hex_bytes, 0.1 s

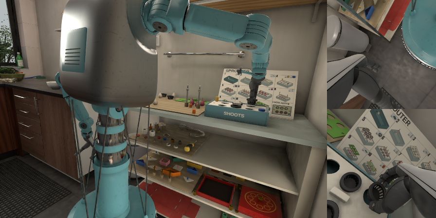R 491 139 921, 0 100 0, 54 0 84, 47, tips 15 15 124, 24 77 125, 6 77 125. L -482 563 992, -47 83 -31, -52 -54 -66, 96, tips 15 12 123, 21 -106 124, 4 -106 125. Base. Camera 1007, 1 23 97, 100 -4 0

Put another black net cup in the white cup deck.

7FF7FD807800800800A90800800800800800800800800800800800800800800800000800800800800800800800800800800800800
